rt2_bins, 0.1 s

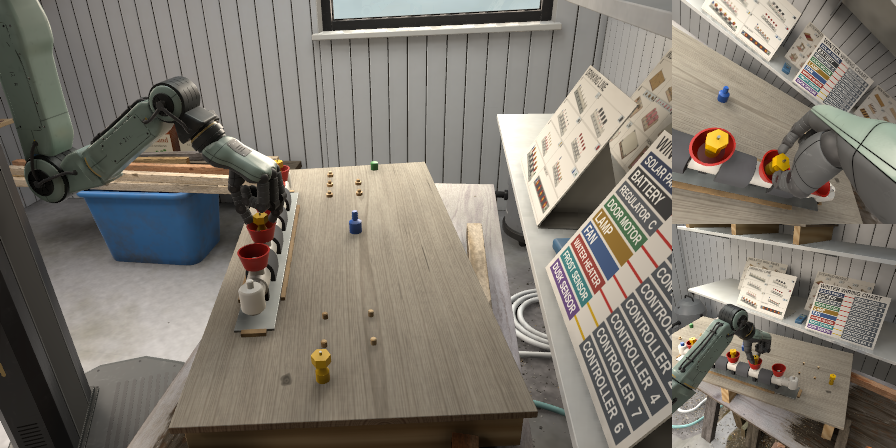R 445 -182 850, 0 0 -100, 88 -48 0, 15, tips 15 32 148, 25 78 149, 8 54 84, -14 50 74. Base. Camera 396 -1098 1264, 19 88 -44, 97 -24 -7

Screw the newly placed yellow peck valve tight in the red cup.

0 128 128 128 128 128 128 248 126 131 128 130 125 128 128 128 128 128 128 128 128 128 128
